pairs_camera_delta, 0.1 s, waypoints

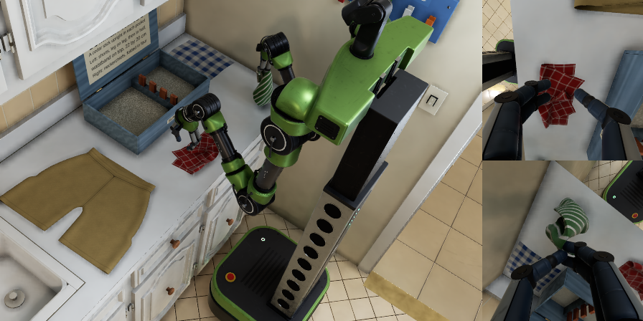R 85 -382 2069, -17 45 88, 7 89 -44, 0, tips 0 -2 141, 12 7 146, -12 3 144. L -205 -68 1851, -14 64 76, -83 -49 26, 35, tips 0 26 146, 12 -26 147, -12 -26 147. Base. Camera 1539, 15 -62 -77

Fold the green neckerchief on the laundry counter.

R: position x=-10 y=+30 z=+1 rotation rx=-2.0 ry=+2.0 rz=+2.5 grip=+1 thumb thumb_x=+0 thumb_y=+11 thumb_z=-7 index index_x=+0 index_y=-15 index_z=-7 middle middle_x=+0 middle_y=-9 middle_z=-4 | L: position x=+0 y=+0 z=+0 grip=-1 thumb thumb_x=+0 thumb_y=+0 thumb_z=+0 index index_x=+0 index_y=-1 index_z=+0 middle middle_x=+0 middle_y=+0 middle_z=+0
